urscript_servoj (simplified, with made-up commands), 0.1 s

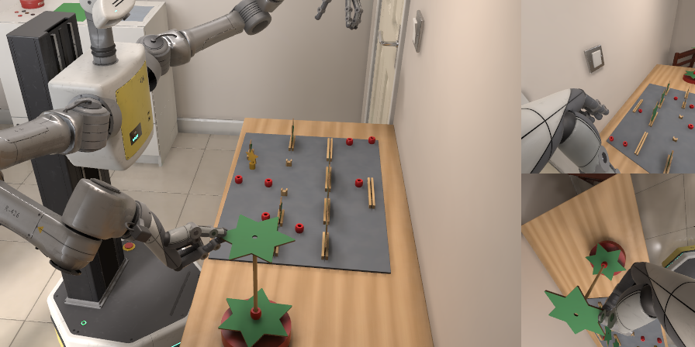R joints 82 119 -94 83 -24 65 -75, 524 -595 252, 77 64 -8, -6 -5 -100, 0, tips 18 44 134, 18 57 135, 7 49 68, -11 47 60. L joints 77 66 -18 81 106 -100 19, 639 330 350, -22 -37 -91, -86 52 0, 104, tips 9 10 133, 25 -112 135, 6 -113 135, -11 -113 131. Torso joints 530. Base. Camera 749 -1334 893, -16 82 -55, 98 19 -1
right: servoj([1.4265, 2.0765, -1.6386, 1.4482, -0.4225, 1.1351, -1.3028])
right: rq_move(255)
right: set_thumb([0.018, 0.044, 0.134])
right: set_index([0.018, 0.057, 0.135])
right: set_middle([0.007, 0.049, 0.068])
right: set_ring([-0.011, 0.047, 0.060])
left: servoj([1.3403, 1.1521, -0.3173, 1.4102, 1.8504, -1.7449, 0.3380])
left: rq_move(0)
left: set_thumb([0.009, 0.010, 0.133])
left: set_index([0.025, -0.112, 0.135])
left: set_middle([0.006, -0.113, 0.135])
left: set_ring([-0.011, -0.113, 0.131])
set_torso([0.530])
set_base([0.000, 0.000, 0.0000])

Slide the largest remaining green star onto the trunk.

right: servoj([1.4248, 2.0797, -1.6435, 1.4562, -0.4189, 1.1277, -1.3078])
right: rq_move(254)
right: set_thumb([0.019, 0.071, 0.121])
right: set_index([0.024, 0.030, 0.121])
right: set_middle([0.007, 0.048, 0.068])
right: set_ring([-0.011, 0.046, 0.061])
left: set_middle([0.007, -0.113, 0.135])
